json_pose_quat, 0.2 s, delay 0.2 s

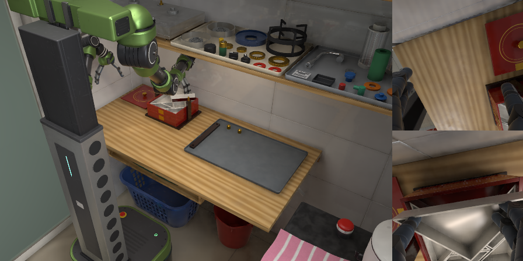R 662 52 133, 1 0 -100, -10 -99 0, 111, tips 0 -64 147, 12 68 147, -12 59 149. L 402 344 237, 0 0 -100, 91 -41 0, 126, tips 0 75 145, 12 -74 147, -12 -74 147. Base. Camera -796 -1097 1183, 66 47 -59, 57 -82 -1
{"right": {"position": [0.662, 0.052, 0.133], "rotation": [0.001, -0.999, 0.050, -0.003], "gripper": 0.111, "thumb": [0.000, -0.064, 0.147], "index": [0.012, 0.068, 0.147], "middle": [-0.012, 0.059, 0.149]}, "left": {"position": [0.402, 0.344, 0.237], "rotation": [0.001, -0.839, -0.545, 0.000], "gripper": 0.126, "thumb": [0.000, 0.075, 0.145], "index": [0.012, -0.074, 0.147], "middle": [-0.012, -0.074, 0.147]}, "base": [0.000, 0.000, 0.000]}

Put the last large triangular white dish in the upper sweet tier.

{"right": {"position": [0.670, 0.051, 0.116], "rotation": [0.000, -0.999, 0.050, -0.008], "gripper": 0.126, "thumb": [0.000, -0.100, 0.129], "index": [0.012, 0.075, 0.145], "middle": [-0.012, 0.108, 0.123]}}
